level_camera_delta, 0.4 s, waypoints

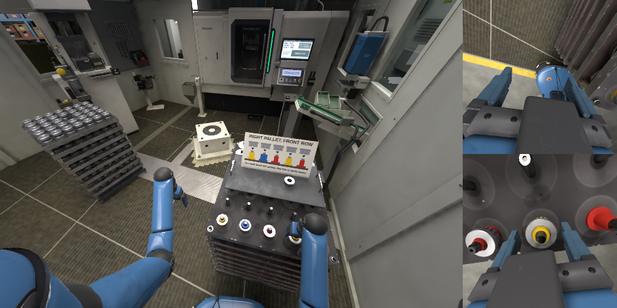R 298 756 277, 5 98 20, 97 0 -23, 73. L -289 733 426, 0 100 0, 100 0 -7, 94. Base. Camera 911, 0 67 74, 100 0 0

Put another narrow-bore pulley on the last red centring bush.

R516411628505500499500 L500500500 B500500500
